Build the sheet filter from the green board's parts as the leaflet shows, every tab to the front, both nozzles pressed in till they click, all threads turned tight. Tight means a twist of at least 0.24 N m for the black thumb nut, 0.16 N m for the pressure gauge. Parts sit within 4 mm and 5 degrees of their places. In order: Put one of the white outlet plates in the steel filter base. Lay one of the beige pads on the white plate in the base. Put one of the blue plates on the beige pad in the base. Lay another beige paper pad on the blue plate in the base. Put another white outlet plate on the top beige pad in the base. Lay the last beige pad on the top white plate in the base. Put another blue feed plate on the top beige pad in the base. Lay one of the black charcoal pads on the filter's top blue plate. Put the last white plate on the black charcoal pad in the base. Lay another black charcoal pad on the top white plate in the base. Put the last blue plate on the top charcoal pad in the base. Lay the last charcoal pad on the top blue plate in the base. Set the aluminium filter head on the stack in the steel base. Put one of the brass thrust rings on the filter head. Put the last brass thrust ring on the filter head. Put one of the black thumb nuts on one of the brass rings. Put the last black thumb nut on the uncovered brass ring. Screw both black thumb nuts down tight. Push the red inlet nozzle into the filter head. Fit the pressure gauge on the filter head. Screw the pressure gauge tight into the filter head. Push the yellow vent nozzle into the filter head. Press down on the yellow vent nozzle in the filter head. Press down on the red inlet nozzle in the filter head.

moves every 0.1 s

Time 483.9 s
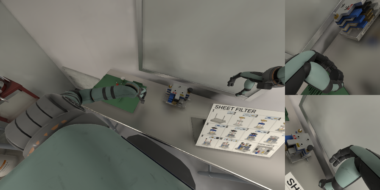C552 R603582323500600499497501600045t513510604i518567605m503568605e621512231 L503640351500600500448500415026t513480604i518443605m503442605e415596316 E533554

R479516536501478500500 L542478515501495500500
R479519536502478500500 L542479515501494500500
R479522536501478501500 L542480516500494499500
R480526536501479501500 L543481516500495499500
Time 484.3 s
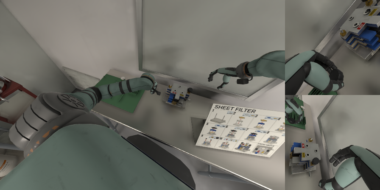C552 R594591340500600499465501594045t513510604i518567605m503568605e618526248 L522631359500600499456500410026t513480604i518443605m503442605e436600325 E533554

R481530535501480500500 L543481517501495500500
R482534532501481500500 L543482516501495500500
R484537528501483500500 L543483516501495499500
R486541523501486500500 L543484517501495499500
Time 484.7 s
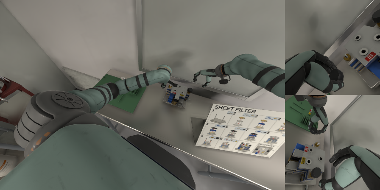C552 R586607354500600499441501580045t513510604i518567605m503568605e608546264 L541625367500600499463499407026t513480604i518443605m503442605e458597330 E533554

R489542516501490500500 L541485516501495499500
R493533508501495500500 L531491511501496499500
R497522501501498499500 L518497506501497499500
R498510498 L507499502
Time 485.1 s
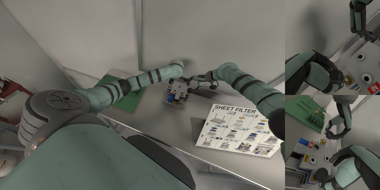C552 R584621357500600499435501576045t513510604i518567605m503568605e598559271 L553622372500600500468500405026t513480604i518443605m503442605e473592331 E533554

R499501498501500500500 L501498499
L499498499e500496503
hold
hold
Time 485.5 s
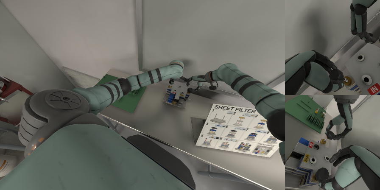C552 R584620358500600500435500576045t513510604i518567605m503568605e598560271 L553622372500600500468500405026t513480604i518443605m503442605e474591332 E533554

hold
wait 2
R499498498
hold
hold
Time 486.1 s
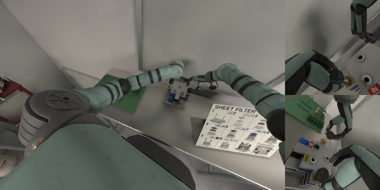C552 R584621358500600500435500576045t513510604i518567605m503568605e598560271 L553622372501600500468500405026t513480604i518443605m503442605e473591332 E533554

L500500498
L501502498500500501500
L501504498
L501505497
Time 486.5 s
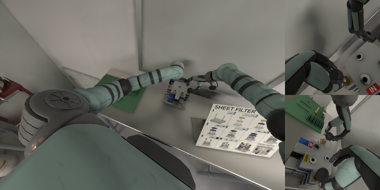C552 R584621358500600500435500576045t513510604i518567605m503568605e598560271 L554624372500600500468500405026t513480604i518443605m503442605e474592331 E533554

L500505497
L500504499
L500502499
hold
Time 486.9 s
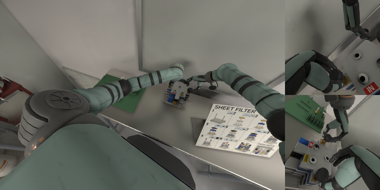C552 R584621358500600500435500576045t513510604i518567605m503568605e598560271 L554626372500600500468500405026t513480604i518443605m503442605e474592331 E533554

L499499498
L499499499
L500499499
hold
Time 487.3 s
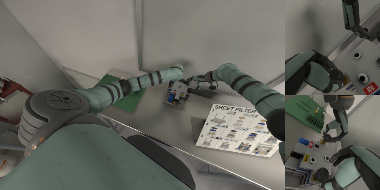C552 R584621358500600500435500576045t513510604i518567605m503568605e598560271 L554627372500600500468500405026t513480604i518443605m503442605e474592331 E533554

R499499498t500501500 Lt502483495i500511497
R499502499t500505500i500497500m500498500
R500506499t500501500i500499500 L499499499
R500511499t500504500i500498500 L499500499
